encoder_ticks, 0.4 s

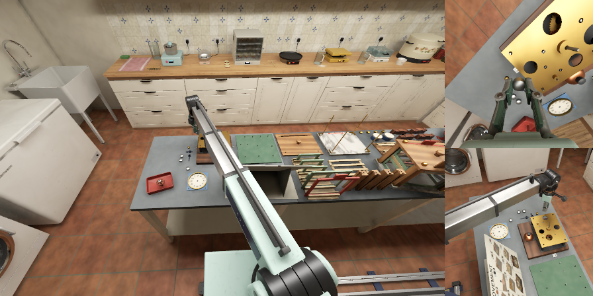R joints -20 88 212 212 0 -89 -121, 880 302 147, 0 0 -100, -62 -78 0, 23. Torso joints 711. Base. Head -2 48. Camera 34 166 900, 67 -3 -74, -4 -100 0
1821,3053,212,212,2048,1040,667,23,711,0,0,2048,2020,2590

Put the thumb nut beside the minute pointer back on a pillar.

1845,3039,232,232,2047,1056,165,0,711,0,0,2048,2020,2590
